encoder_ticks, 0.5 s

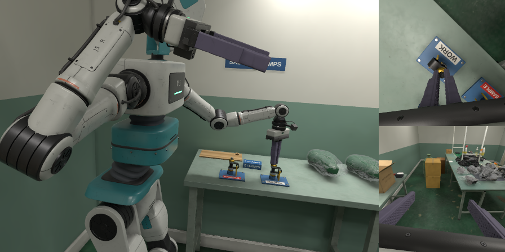R joints 3 75 61 141 79 -88 -135, 398 -379 1303, 96 -1 -29, -4 -99 -11, 128. L joints 46 29 -11 63 30 -107 137, 549 422 842, 0 -1 -100, -62 -79 1, 12. Torso joints 384. Base. Camera 376 -888 1285, -20 95 -22, 98 21 5
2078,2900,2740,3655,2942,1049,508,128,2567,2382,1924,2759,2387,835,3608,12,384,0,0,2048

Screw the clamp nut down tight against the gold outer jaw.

2078,2901,2740,3655,2942,1049,508,128,2582,2426,1836,2759,2473,861,3131,0,384,0,0,2048
